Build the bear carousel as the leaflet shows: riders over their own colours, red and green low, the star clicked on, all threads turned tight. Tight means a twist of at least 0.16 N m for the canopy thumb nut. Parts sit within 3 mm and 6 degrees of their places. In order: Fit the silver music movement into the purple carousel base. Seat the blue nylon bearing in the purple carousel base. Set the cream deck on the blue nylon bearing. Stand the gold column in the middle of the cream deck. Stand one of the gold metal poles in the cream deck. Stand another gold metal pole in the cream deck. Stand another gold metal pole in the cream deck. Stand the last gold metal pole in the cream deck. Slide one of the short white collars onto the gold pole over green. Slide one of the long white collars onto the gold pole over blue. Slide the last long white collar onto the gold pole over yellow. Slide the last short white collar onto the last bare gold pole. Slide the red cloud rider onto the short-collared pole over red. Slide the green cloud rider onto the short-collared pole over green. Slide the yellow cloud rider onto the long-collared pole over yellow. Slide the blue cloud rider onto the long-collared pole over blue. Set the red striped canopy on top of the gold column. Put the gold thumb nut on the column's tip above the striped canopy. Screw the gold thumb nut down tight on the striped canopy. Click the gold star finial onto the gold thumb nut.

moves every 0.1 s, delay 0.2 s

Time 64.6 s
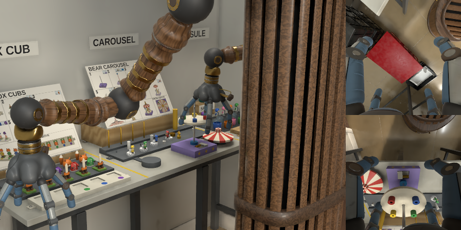C515 R536641736492599507400492500181t500405680i583500680m504606680r395496680e641551756 L408649544500600500575500566196t500610679i610500679m500390679r390500679e460592632

R501537499
R501525499
R501512499r505504502
R501503499t500493499i509500500m496499500r500504500
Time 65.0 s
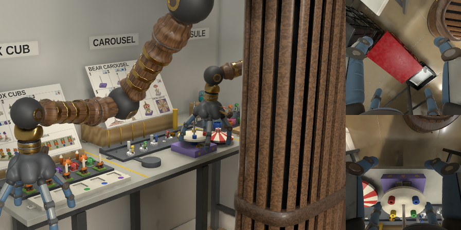C515 R536659736492599507400492500181t500405680i583500680m504606680r395496680e639560752 L408649544500600500575500566196t500610679i610500679m500390679r390500679e460592632

R501500499t500483496i525500497m496507496r492504496
Rt500478494i534500493m496513493r487503493
Ri528500493m497513494r486502493
Rt500490497r491501496
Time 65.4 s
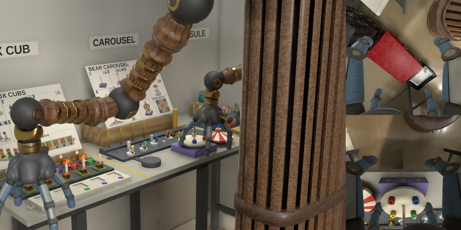C515 R536662736491599508400491500190t500399679i592500680m503608679r393498679e639561751 L408649544500600500575500566196t500610679i610500679m500390679r390500679e460592632

Rt500495498m500504498r496500498
Rt500496499
Rt500500499m500499500
Rt500501500
